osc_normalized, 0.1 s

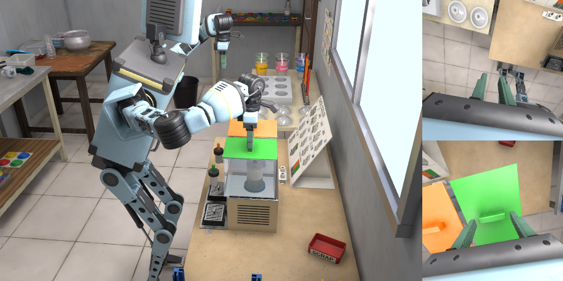R 492 -321 371, 0 0 -100, 0 -100 0, 74. L 333 318 419, 0 0 -100, 0 -100 0, 25. Base. Camera 540 -1616 1109, -13 86 -50, 99 13 -3

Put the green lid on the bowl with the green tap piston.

[-0.069, -0.067, 0.071, 0.000, 0.000, 0.000, -0.59, 0.000, 0.000, 0.000, 0.000, 0.000, 0.000, 0.54, 0.000, 0.000, 0.000]
